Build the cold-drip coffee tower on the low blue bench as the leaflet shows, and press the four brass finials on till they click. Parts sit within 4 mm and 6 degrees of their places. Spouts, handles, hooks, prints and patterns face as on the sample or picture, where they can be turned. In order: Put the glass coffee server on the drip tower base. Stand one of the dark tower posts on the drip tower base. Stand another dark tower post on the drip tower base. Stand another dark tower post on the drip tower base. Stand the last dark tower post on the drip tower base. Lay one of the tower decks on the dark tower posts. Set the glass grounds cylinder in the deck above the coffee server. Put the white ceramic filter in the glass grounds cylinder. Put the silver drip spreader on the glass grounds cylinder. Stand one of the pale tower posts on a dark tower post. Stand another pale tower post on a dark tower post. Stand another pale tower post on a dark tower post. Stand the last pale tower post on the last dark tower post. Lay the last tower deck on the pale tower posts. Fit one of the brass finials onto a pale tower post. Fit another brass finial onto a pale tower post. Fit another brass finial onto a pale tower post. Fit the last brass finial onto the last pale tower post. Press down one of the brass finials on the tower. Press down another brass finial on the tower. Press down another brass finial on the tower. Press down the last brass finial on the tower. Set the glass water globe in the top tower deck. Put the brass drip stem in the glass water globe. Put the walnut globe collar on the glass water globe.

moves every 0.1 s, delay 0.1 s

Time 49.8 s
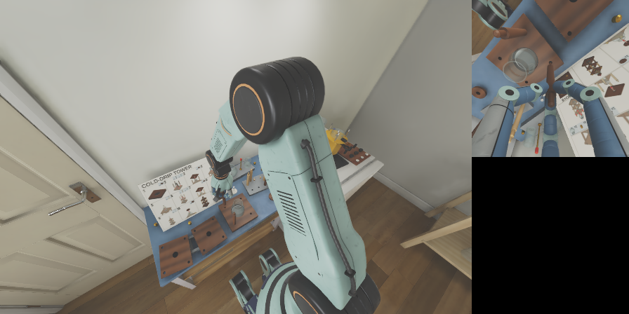C546 R485661346500600500424500565008t500489645i511506645m489506646e513526305

R500516501
R500512500
R501511500
R501512499
R501514499
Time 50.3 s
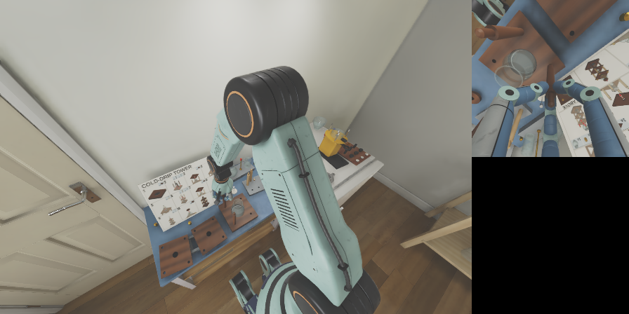C546 R485668346500600500424500565008t500489645i511506645m489506646e510530310

R501515500
R501512500
hold
R500511499
hold
R501510499t500520487i474485480m526485479
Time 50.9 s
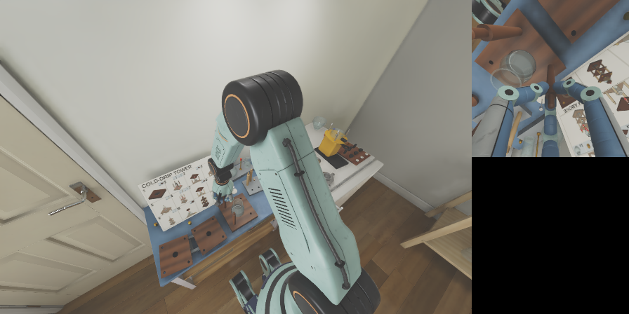C546 R485671346500600500424500565007t500489644i510506645m490506645e509532311

R501506500t500507497i490494495m510494495
R501502500t500499500i501500500m499500500
Rt500497500i502501500m498501500
R500502499t500496500i503502500m497502500
Rt500492501i506503501m494504501
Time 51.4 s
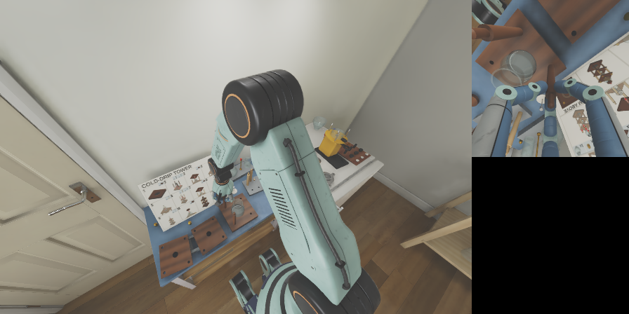C546 R486671346500600500424500565013t500486645i513508645m487507645e509532311

Rt500492501i507504501m493504501
R500499500t500496501i504502501m496502501
R500489500t500499501
R500477500
R501472501
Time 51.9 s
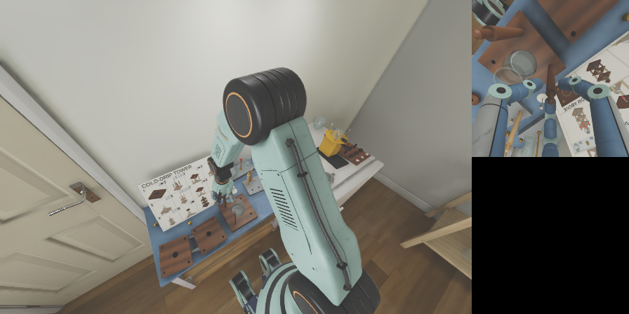C546 R486667345500600500424500565027t500479646i519511646m481511646e510531310

R503474502500501500500
R512480508500503500500
R524487515499505499500
R534493522499507499500
R541495526499508499500
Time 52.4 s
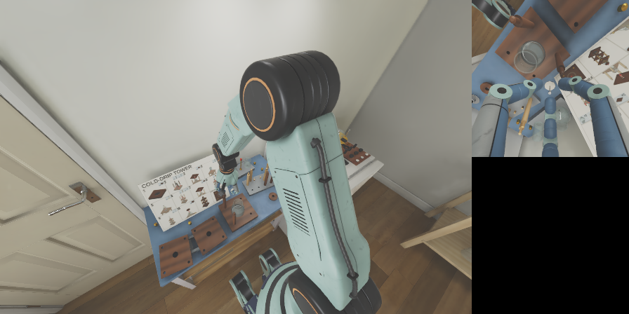C546 R493657350500600499427501569027t500479647i519511646m481511646e516524305

R542497527500509499500
R543498527500509498500
R544499528500509498500
R543500528500509499500
R544501528500509499500
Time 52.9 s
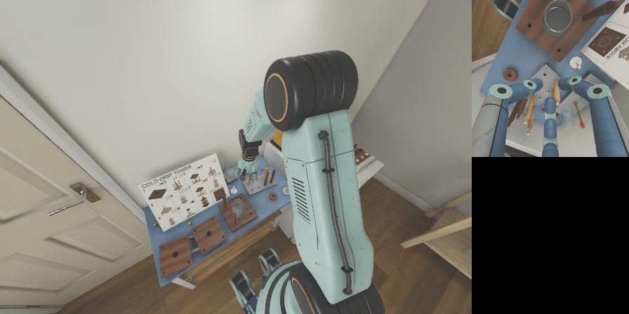C546 R516655365501600498440503580027t500479647i519511646m481511646e525525311

R544501527500508498500
R542503527500508498500
R540506526500508498500
R532509520500507498500
R521511513500505499500
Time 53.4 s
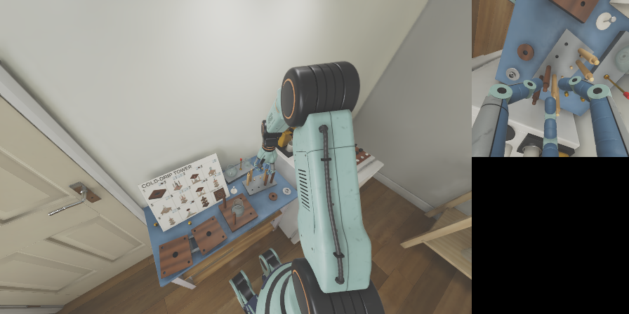C546 R539657379503600497453504588027t500479647i519511646m481511646e534531320

R510508507501503499500
R503503502
hold
hold
R500509499
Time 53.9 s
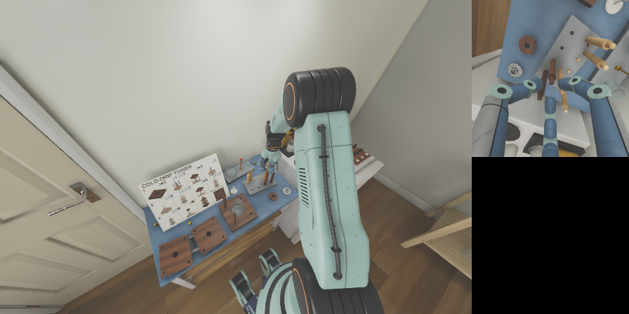C546 R543660382504600497457504590027t500479647i519511646m481511646e537534324

R499517499
R499520499
R500519499
R500517500
R500513500
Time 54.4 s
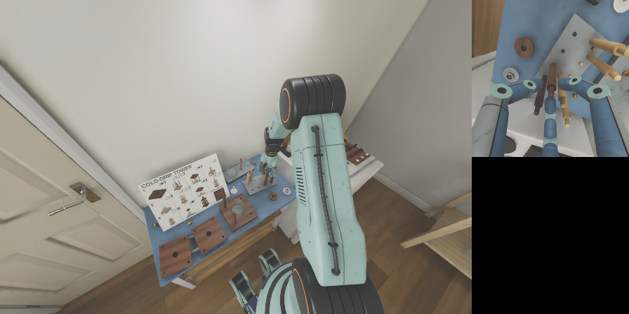C546 R543669381504600497456505590027t500479647i519511646m481511646e537538327

R500508500
hold
hold
hold
Rt500505500i496498500m504498500
hold
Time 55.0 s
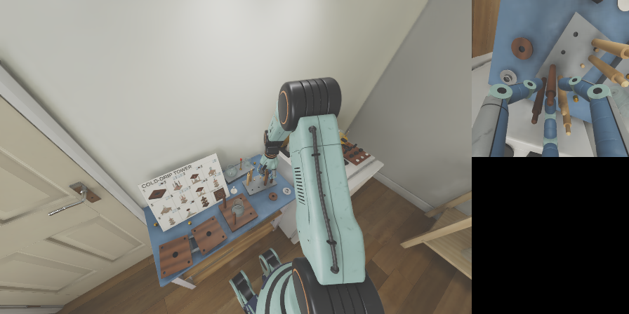C546 R543671381504600497456504590026t500479647i519511646m481511646e537540329

Rt500505500m504498500
Rt500505500i496498500m504497500
Rt500505500i496498500m504497500
Rt500505500i496498500m504497500
Rt500501500i500499500m501500500
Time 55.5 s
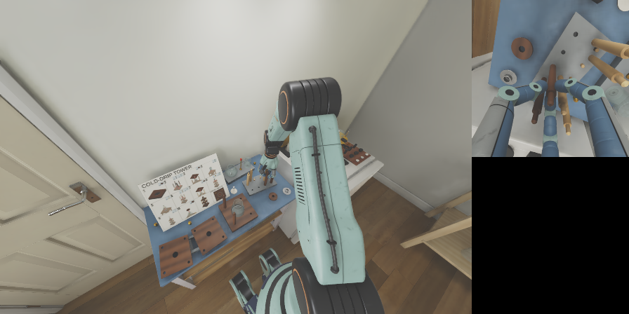C546 R543671381504600497456504590013t500487647i513508647m487507647e537540329

Rt500511494i486491492m515492491
Rt500522485i473484479m528484478
Rt500529479i465480468m535480468
hold
Rm534481470
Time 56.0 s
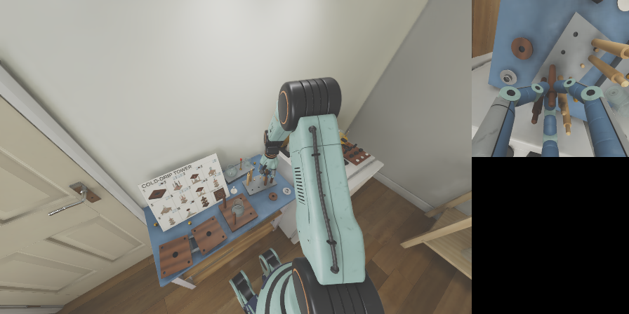C546 R543671381504600497456504590008t500490645i512507645m489506645e537540329

Rt500526482m534482470
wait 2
R500490500
R499481498
R495479490500504500500
R489483480500509500500
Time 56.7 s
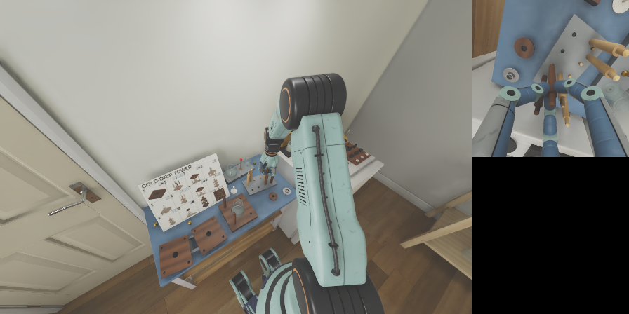C546 R543666380504600497457504590008t500490645i512507645m489506645e537538327

R483486469499514500500
R478487460499517500500
R477489457500517500500
R477490456500517501500
R476492455499517501500
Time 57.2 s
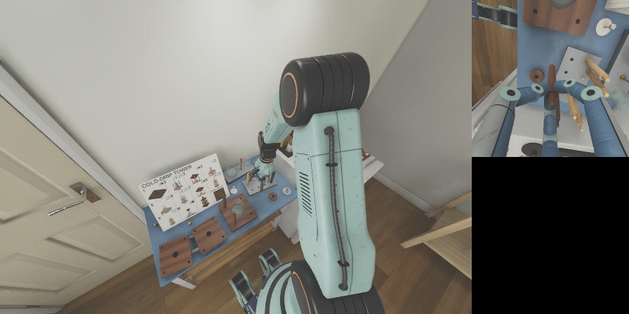C546 R532659361503600497484504599008t500490645i512507645m489506645e532527314

R476494457499517500500
R477497458499517500500
R480501463499515500500
R487507475500510500500
R493511487500506501500
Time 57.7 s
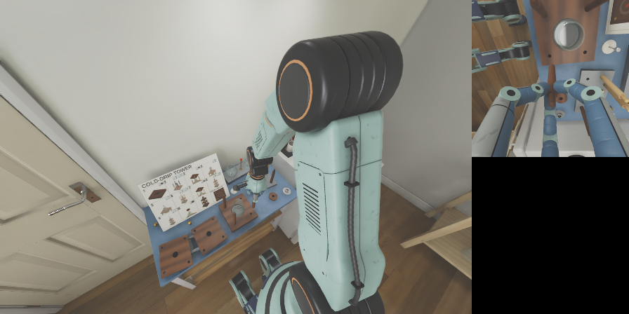C546 R520657339502600495514504599008t500490645i512507645m489506645e528519302

R497508496499503501500
R499503499m534483470
hold
hold
R500508501
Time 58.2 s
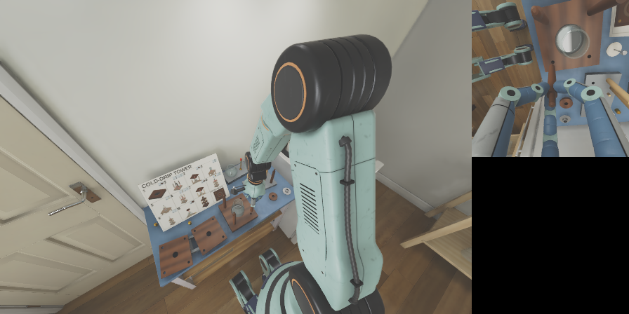C546 R519660337502600495518505598008t500490645i512507645m489506645e526520302

R500515501
R499515501
R499511500
R500509500
R501508499
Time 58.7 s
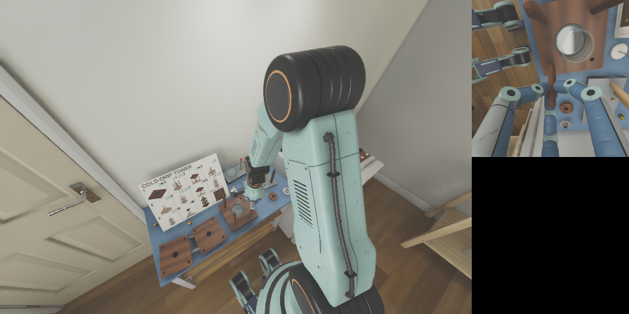C546 R519667337502600495517505598008t500490645i512507645m489506645e525523308

R501509498
R501511497
R500513497i465481469m535484471
R500513498
R500511499t500526481i467481471m533481470
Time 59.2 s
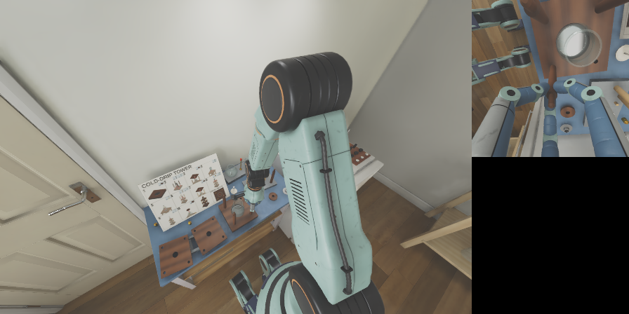C546 R519670337501600495517505598007t500491645i511507645m489506645e524526311

R500511500
hold
hold
R500506500t500520488i474485481m526486481
R500502500t500507496i490494495m510495495
R500502500t500499500i501500500m499500500
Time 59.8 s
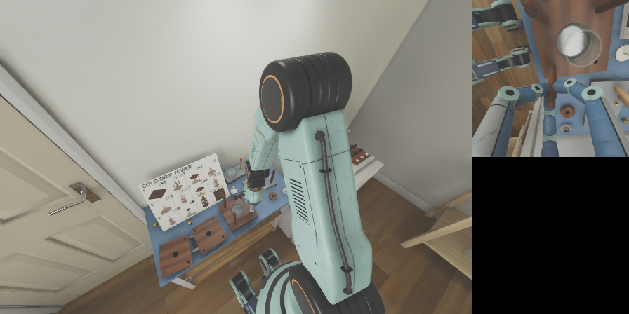C546 R519670337501600495517504598008t500490645i512507645m489505645e524526311

Rt500497500i502501500m498501500
Rt500496500i503502500m497502500
Rt500492501i506504501m495504501
Rt500492501i507505501m494505501
Rt500494501i503502501
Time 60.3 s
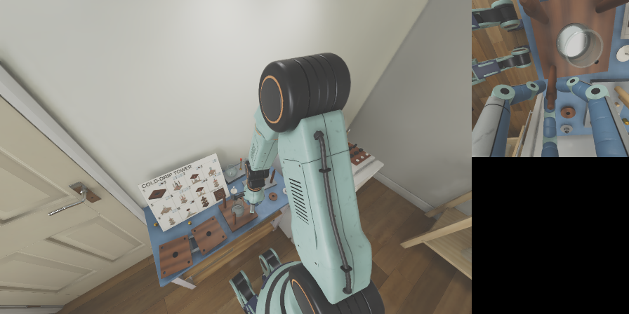C546 R519671336502600495517505598021t500482645i517510645m484508645e524526311

R501493500m498502501
R501480500
R501472500
R501471501500501500500
R506477509500503500500
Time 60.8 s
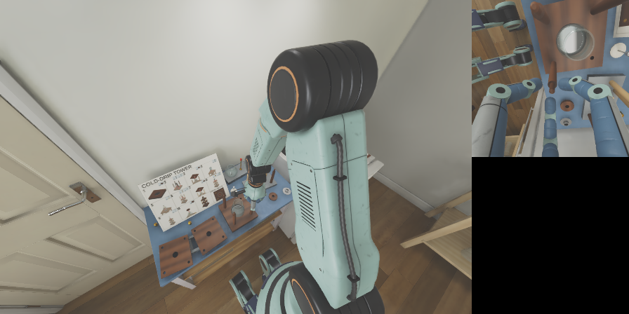C546 R519662337501600495518505598028t500478646i519511646m481511647e526521305

R514484522501505500500
R521491533501508500500
R526495540501509500500
R530497543501510499500
R531498544502510499500
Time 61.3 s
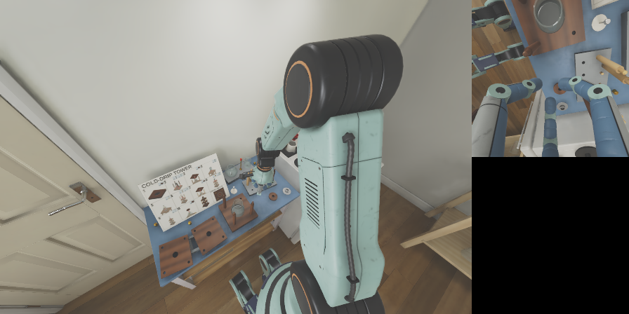C546 R529655352500600496530504595028t500478646i519511646m481511647e531520305

R531499544502510500500
R530500544502510500500
R529502543502510500500
R529505543502510500500
R525508536501509500500
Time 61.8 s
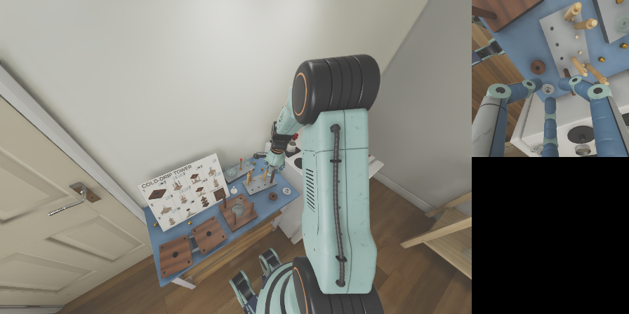C546 R546656376499600499548502588028t500478646i519511646m481511647e538528317

R518511526501507500500
R510510515501505500500
R504505506
R501501502501500499500
R500500500
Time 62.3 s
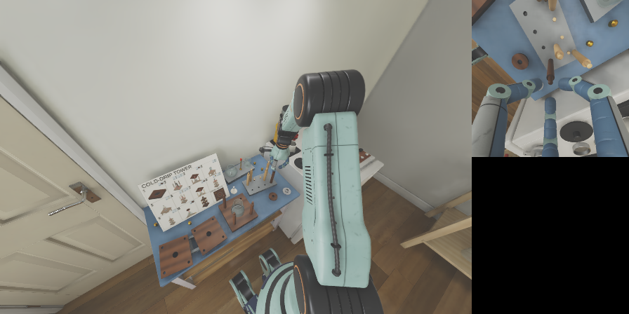C546 R553660386499600499556501583028t500478646i519511646m481511647e543536325

hold
R499505499
R498513499
R498519499
R499520499501500500500
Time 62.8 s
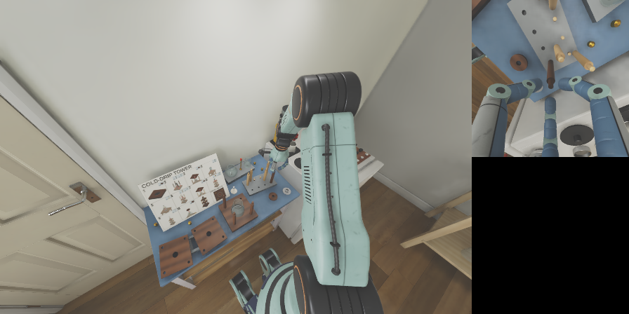C546 R552664386500600500556500583028t500478646i519511646m481511647e543537327

R500518500
R500516500
R500511500
hold
hold
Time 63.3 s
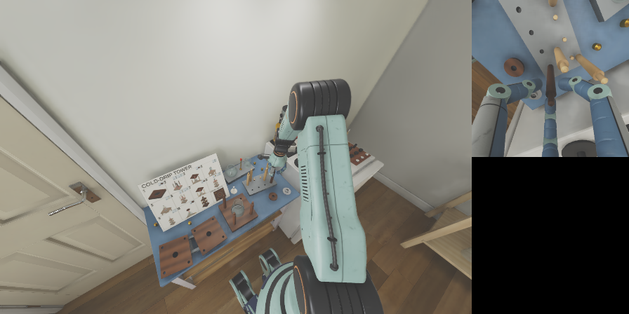C546 R552672385500600500556500583028t500478646i519511646m481511647e543542330

R500500500
hold
Rt500504501i497498501m504498500
hold
Rt500505500i496498500m504497500
Rt500506500i495497500m504497500
Rt500506500i495497500m504497500
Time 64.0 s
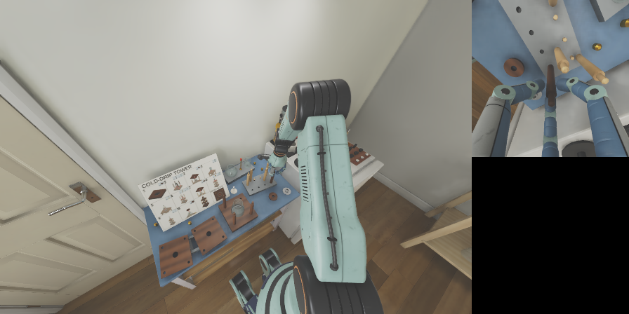C546 R552672386500600501556500583019t500483647i516509647m485509647e543542331

Rt500505500i495497500m505498500
Rt500506500i497498500m503499500
Rt500511494i485492491m514492491
Rt500522486i472484478m528484479
Rt500529478i464479465m536479466
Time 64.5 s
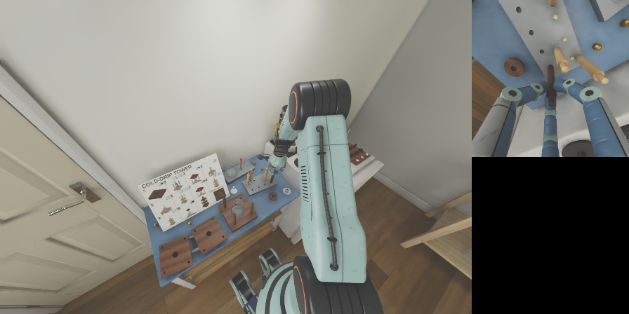C546 R552672386500600501556500583009t500489647i512507647m488507647e543542330

Ri465480467m535480467
Rt500527480i465481468
Rt500526481i465481469
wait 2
R500490500
R498480499
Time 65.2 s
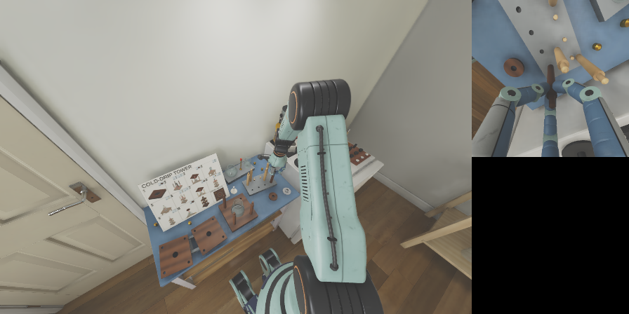C546 R552671385500600501556500583007t500490645i511506646m489507646e543542330

R489479493500499500500
R478483487
R467486481500499500500
R459487475499498500500
R455489472499498500500i465482469
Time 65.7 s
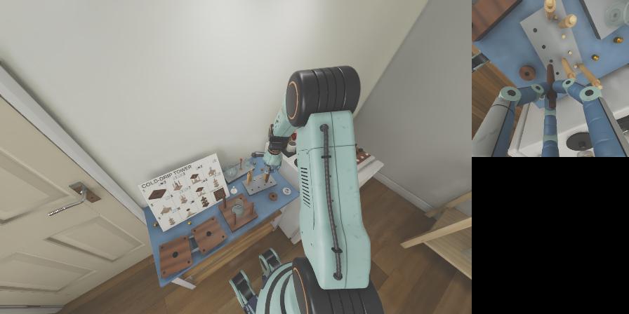C546 R541661379500600501554499584007t500491645i511506646m489507646e538533323

R455491473500498500500
R455492473
R454493473499498501500
R458497474
R462501477500499501500
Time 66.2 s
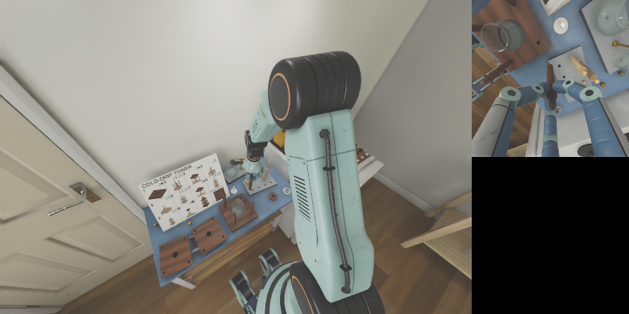C546 R517657364500600501551499586007t500491645i511506646m488507646e527526312

R472507484
R485512491i464483469
R494509497499499500500
hold
hold
